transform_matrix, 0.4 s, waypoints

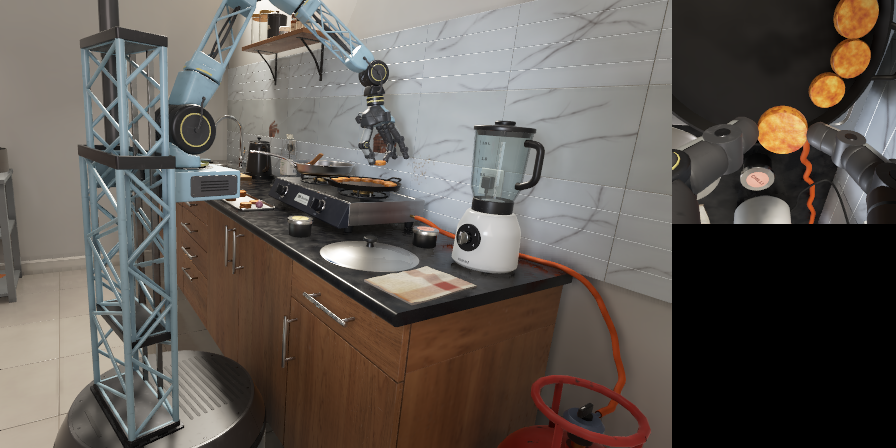R 668 -209 1062, 11 -12 -99, 98 -13 12, 39, tips 0 -33 176, 30 101 174, 0 29 177, -30 100 174. Base. Camera -464 -1168 1157, 68 69 -23, 72 -69 7
matrix: 0.144 0.984 0.108 0.668 0.984 -0.131 -0.120 -0.209 -0.104 0.124 -0.987 1.062; gripper: 0.039; thumb: 0.000 -0.033 0.176; index: 0.030 0.101 0.174; middle: 0.000 0.029 0.177; ring: -0.030 0.100 0.174
base: 0.000 0.000 0.000

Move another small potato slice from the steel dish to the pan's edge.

matrix: 0.179 0.977 0.115 0.686 0.978 -0.164 -0.128 -0.240 -0.107 0.135 -0.985 1.008; gripper: 0.024; thumb: 0.000 -0.029 0.175; middle: 0.000 0.023 0.176
